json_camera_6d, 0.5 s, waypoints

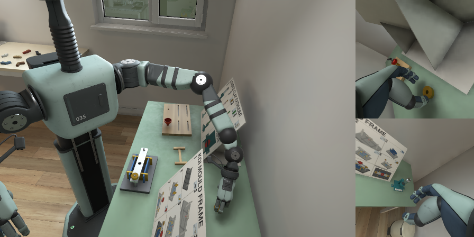R -332 222 446, -5 80 60, 70 46 -55, 34, tips 12 16 104, 20 63 105, 5 63 105, -8 34 55. L 157 324 821, -6 80 60, 26 -56 78, 42, tips 13 -12 104, 20 -66 105, 5 -67 105, -8 -34 56. Base. Camera 792, 6 -80 -60
{"right": {"position": [-0.332, 0.222, 0.446], "rotation": [0.716, -0.389, 0.580, 0.697, 0.455, -0.555], "gripper": 0.034, "thumb": [0.012, 0.016, 0.104], "index": [0.020, 0.063, 0.105], "middle": [0.005, 0.063, 0.105], "ring": [-0.008, 0.034, 0.055]}, "left": {"position": [0.157, 0.324, 0.821], "rotation": [-0.963, -0.207, 0.175, 0.263, -0.564, 0.783], "gripper": 0.042, "thumb": [0.013, -0.012, 0.104], "index": [0.020, -0.066, 0.105], "middle": [0.005, -0.067, 0.105], "ring": [-0.008, -0.034, 0.056]}, "base": [0.000, 0.000, 0.000]}

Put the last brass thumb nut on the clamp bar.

{"right": {"position": [-0.332, 0.222, 0.446], "rotation": [0.716, -0.389, 0.580, 0.697, 0.455, -0.555], "gripper": 0.035, "thumb": [0.012, 0.016, 0.104], "index": [0.020, 0.062, 0.105], "middle": [0.005, 0.063, 0.105], "ring": [-0.008, 0.034, 0.056]}, "left": {"position": [0.157, 0.348, 0.845], "rotation": [-0.963, -0.207, 0.175, 0.263, -0.565, 0.782], "gripper": 0.043, "thumb": [0.013, -0.012, 0.104], "index": [0.020, -0.067, 0.106], "middle": [0.005, -0.067, 0.105], "ring": [-0.008, -0.035, 0.055]}, "base": [0.000, 0.000, 0.000]}
